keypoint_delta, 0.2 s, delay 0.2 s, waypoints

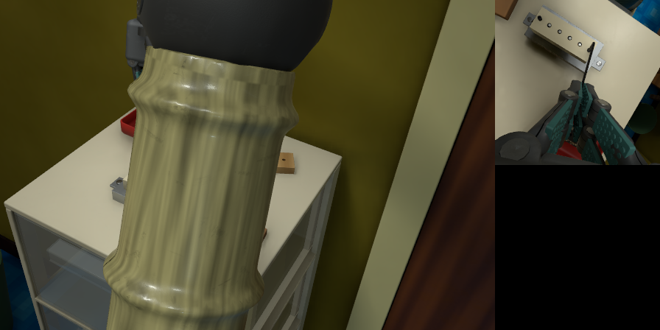R -114 482 702, -6 96 -28, -97 1 23, 2. Camera 1446, 4 63 78, 100 -7 0

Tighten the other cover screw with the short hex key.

R494500502498501501506500497
